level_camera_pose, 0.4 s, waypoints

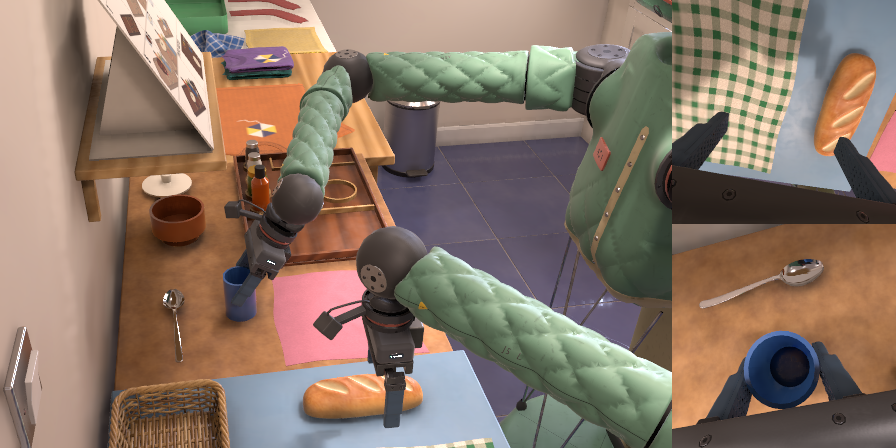R -159 855 1087, -52 85 -10, -19 0 98, 58. L 81 753 747, 0 100 0, -14 0 99, 110. Base. Camera 915, 1 55 84, 100 -2 0
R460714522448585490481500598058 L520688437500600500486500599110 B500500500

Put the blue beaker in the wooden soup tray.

R463706533448585490481500598052
